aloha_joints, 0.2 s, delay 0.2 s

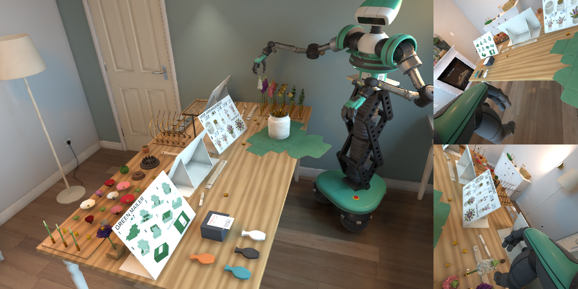R joints 29 59 3 64 63 -72 -22, 497 -611 363, 0 1 -100, 100 -4 0, 49, tips 15 15 125, 24 79 125, 7 79 126, -10 40 66, -21 39 60. L joints -5 48 6 126 39 -79 23, 419 319 325, 0 0 -100, -100 0 0, 28, tips 15 -25 124, 24 -68 126, 6 -69 125, -10 -40 66, -21 -39 60. Torso joints 447. Base. Camera 1609 1595 1152, -26 -83 -50, -93 35 -9
[-0.083, 0.840, 0.103, 2.200, 0.687, -1.376, 0.400, 0.29, 0.015, -0.025, 0.124, 0.024, -0.068, 0.126, 0.006, -0.069, 0.125, -0.010, -0.040, 0.066, -0.021, -0.039, 0.060, 0.511, 1.026, 0.047, 1.119, 1.099, -1.253, -0.387, 0.51, 0.015, 0.015, 0.125, 0.024, 0.079, 0.125, 0.007, 0.079, 0.126, -0.010, 0.040, 0.066, -0.021, 0.039, 0.060, 0.447, 0.000, 0.000, 0.000]

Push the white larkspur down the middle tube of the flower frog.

[-0.082, 0.839, 0.102, 2.201, 0.686, -1.377, 0.400, 0.29, 0.015, -0.025, 0.124, 0.024, -0.068, 0.126, 0.006, -0.069, 0.125, -0.010, -0.041, 0.066, -0.021, -0.039, 0.060, 0.478, 1.018, 0.055, 1.122, 1.094, -1.227, -0.387, 0.51, 0.015, 0.015, 0.125, 0.024, 0.079, 0.125, 0.007, 0.079, 0.126, -0.010, 0.040, 0.065, -0.021, 0.039, 0.059, 0.447, 0.000, 0.000, 0.000]
